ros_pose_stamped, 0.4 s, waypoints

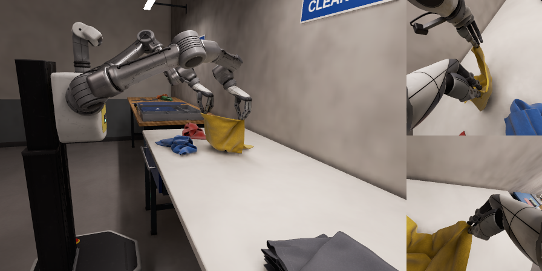R 752 -165 1032, 0 0 -100, 67 -74 0, 0, tips 17 41 134, 27 55 136, 8 55 136, -11 51 132. L 622 9 1032, 0 0 -100, -85 53 0, 0, tips 17 -43 135, 29 -56 136, 6 -56 135, -11 -52 132. Base. Camera 179 -1204 1227, 33 91 -24, 94 -33 3
right_pose: {position: {x: 0.7521, y: -0.1653, z: 1.0319}, orientation: {x: -0.933, y: -0.359, z: -0.001, w: 0.001}}
right_gripper: {position: 0.0000}
right_thumb: {thumb_x: 0.0169, thumb_y: 0.0409, thumb_z: 0.1344}
right_index: {index_x: 0.0275, index_y: 0.0554, index_z: 0.1362}
right_middle: {middle_x: 0.0081, middle_y: 0.0553, middle_z: 0.1360}
right_ring: {ring_x: -0.0111, ring_y: 0.0514, ring_z: 0.1315}
left_pose: {position: {x: 0.6220, y: 0.0093, z: 1.0321}, orientation: {x: -0.485, y: 0.875, z: -0.001, w: 0.001}}
left_gripper: {position: 0.0000}
left_thumb: {thumb_x: 0.0173, thumb_y: -0.0435, thumb_z: 0.1352}
left_index: {index_x: 0.0286, index_y: -0.0565, index_z: 0.1363}
left_middle: {middle_x: 0.0058, middle_y: -0.0561, middle_z: 0.1347}
left_ring: {ring_x: -0.0111, ring_y: -0.0517, ring_z: 0.1316}
base: {forward: 0.0000, left: 0.0000, turn_left: 0.000}

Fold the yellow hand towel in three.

right_pose: {position: {x: 0.7522, y: -0.1650, z: 1.0713}, orientation: {x: -0.934, y: -0.359, z: -0.002, w: 0.001}}
right_thumb: {thumb_x: 0.0209, thumb_y: 0.0725, thumb_z: 0.1203}
right_index: {index_x: 0.0203, index_y: 0.0372, index_z: 0.1279}
right_middle: {middle_x: 0.0057, middle_y: 0.0460, middle_z: 0.1309}
right_ring: {ring_x: -0.0111, ring_y: 0.0516, ring_z: 0.1315}
left_pose: {position: {x: 0.6221, y: 0.0096, z: 1.0720}, orientation: {x: -0.485, y: 0.875, z: 0.000, w: 0.001}}
left_thumb: {thumb_x: 0.0218, thumb_y: -0.0763, thumb_z: 0.1195}
left_index: {index_x: 0.0207, index_y: -0.0375, index_z: 0.1279}
left_middle: {middle_x: 0.0056, middle_y: -0.0482, middle_z: 0.1307}
left_ring: {ring_x: -0.0112, ring_y: -0.0520, ring_z: 0.1316}
base: {forward: 0.0002, left: -0.0002, turn_left: 0.000}
